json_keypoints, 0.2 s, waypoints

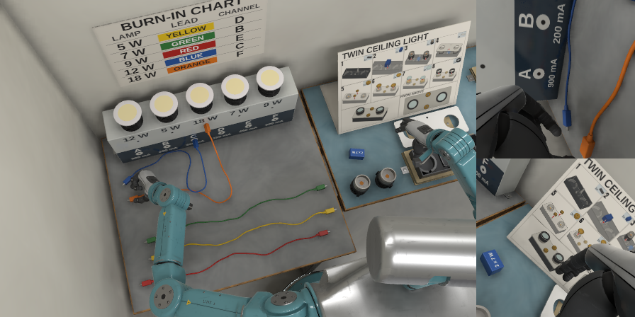R 443 -271 154, -8 0 -100, 100 0 -8, 96, tips 15 -12 123, 21 106 124, 4 106 125. L 558 546 47, -1 67 -74, -100 -2 0, 18, tips 15 -24 124, 15 -70 125, 6 -43 74. Base. Camera 63 342 1445, 35 -9 -93, -27 -96 -1
{"right": {"points": [452.3, -270.9, 273.3, 385.4, -270.5, 158.1, 501.0, -270.6, 149.2], "thumb": [15.0, -12.0, 123.1], "index": [21.2, 105.6, 124.3], "middle": [4.0, 106.3, 125.3]}, "left": {"points": [559.5, 466.1, 136.0, 539.2, 546.0, 46.7, 577.0, 546.6, 46.6], "thumb": [15.5, -23.9, 124.5], "index": [15.2, -70.4, 125.5], "middle": [6.3, -43.1, 73.9]}, "base": [0.0, 0.0, 0.000]}

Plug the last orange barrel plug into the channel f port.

{"right": {"points": [452.3, -270.9, 273.1, 385.3, -270.6, 157.9, 501.0, -270.6, 149.0]}, "left": {"points": [559.5, 467.4, 129.0, 538.4, 547.1, 39.7, 576.2, 548.0, 39.6], "thumb": [15.7, -23.6, 124.4], "index": [15.0, -70.1, 125.2], "middle": [6.4, -43.3, 73.7]}, "base": [-0.1, 0.1, 0.000]}
